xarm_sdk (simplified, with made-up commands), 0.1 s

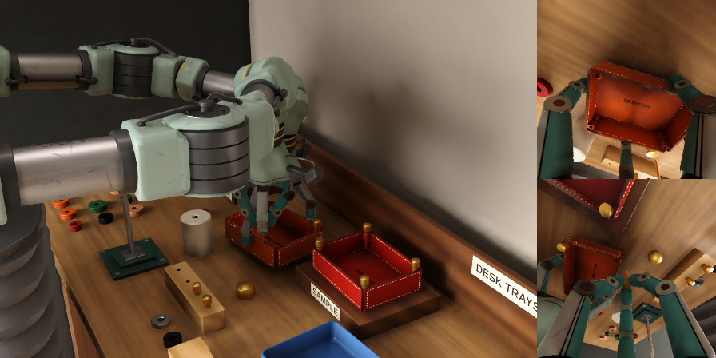R 542 80 108, -3 11 -99, -98 -20 1, 9, tips 0 -12 146, 11 6 146, -12 6 146. L 584 185 42, -11 6 -99, 92 -37 -13, 121, tips 0 73 147, 54 -31 150, -61 -36 149. Base. Camera 275 -928 686, 24 87 -43, 96 -29 -4
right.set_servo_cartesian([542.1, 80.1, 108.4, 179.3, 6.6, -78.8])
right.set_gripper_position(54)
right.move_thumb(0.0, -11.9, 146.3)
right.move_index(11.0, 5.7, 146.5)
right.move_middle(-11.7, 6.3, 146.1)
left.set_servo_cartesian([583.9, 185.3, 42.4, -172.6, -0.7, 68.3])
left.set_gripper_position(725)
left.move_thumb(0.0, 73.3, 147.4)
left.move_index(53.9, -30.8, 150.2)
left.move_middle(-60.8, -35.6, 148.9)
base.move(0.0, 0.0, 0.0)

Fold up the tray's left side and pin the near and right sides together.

right.set_servo_cartesian([544.0, 80.4, 98.9, 179.6, 6.6, -78.8])
right.set_gripper_position(0)
right.move_thumb(0.0, -3.2, 142.2)
right.move_index(2.0, -0.3, 141.5)
right.move_middle(-3.7, 1.2, 142.0)
left.set_servo_cartesian([583.0, 184.0, 29.8, -172.7, -0.7, 68.5])
left.set_gripper_position(635)
left.move_thumb(-3.0, 46.2, 150.4)
left.move_index(49.5, -23.1, 151.1)
left.move_middle(-37.0, -5.2, 148.8)
base.move(0.1, -0.2, 0.0)
